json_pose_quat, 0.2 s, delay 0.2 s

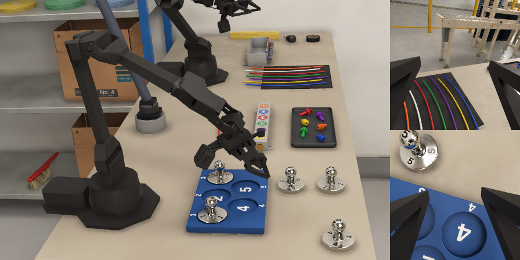R 427 -427 102, 45 21 -87, 43 -90 1, 50. L 272 507 258, 92 -37 -14, -36 -93 9, 66. Camera 611 -1611 777, -25 87 -42, 97 24 -8
{"right": {"position": [0.427, -0.427, 0.102], "rotation": [0.053, -0.943, -0.213, -0.250], "gripper": 0.050}, "left": {"position": [0.272, 0.507, 0.258], "rotation": [0.155, 0.748, -0.107, 0.637], "gripper": 0.066}}

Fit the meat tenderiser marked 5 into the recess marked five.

{"right": {"position": [0.467, -0.358, 0.094], "rotation": [0.063, -0.930, -0.265, -0.247]}, "left": {"rotation": [0.155, 0.748, -0.106, 0.637]}}
